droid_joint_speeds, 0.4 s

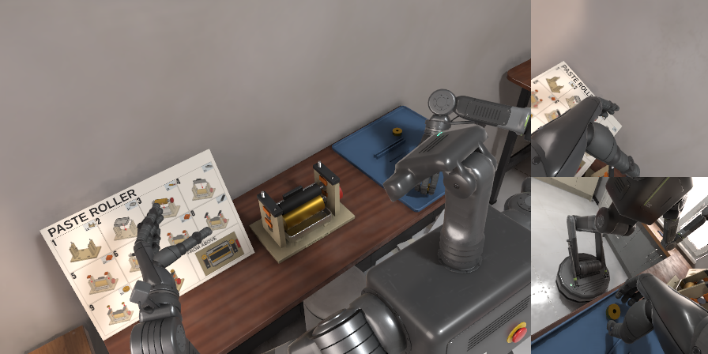R joints 84 71 -77 102 123 -94 -91, 362 -315 37, 0 0 -100, -56 83 0, 42, tips 15 18 124, 21 75 125, 4 75 125, -12 76 122, -27 78 109. L joints 37 37 54 129 87 -92 86, 354 365 361, 47 -88 6, -88 -47 -3, 96, tips 15 12 123, 21 -106 124, 4 -106 125, -13 -107 122, -28 -104 102. Torso joints 227. Base. Camera -253 456 1002, 66 -30 -69, -51 -85 -11

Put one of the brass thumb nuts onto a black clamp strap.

[-0.05, 0.00, -0.01, 0.00, -0.03, 0.05, -0.04, 0.56, 0.000, 0.000, 0.000, 0.000, 0.000, 0.000, 0.000, 0.000, 0.000, 0.000, 0.000, 0.000, 0.000, 0.000, 0.000, 0.00, 0.00, 0.00, 0.00, 0.00, 0.00, 0.00, 0.00, 0.000, 0.000, 0.000, 0.000, 0.000, 0.000, 0.000, 0.000, 0.000, 0.000, 0.000, 0.000, 0.000, 0.000, 0.000, 0.000, 0.000, 0.000, 0.000]
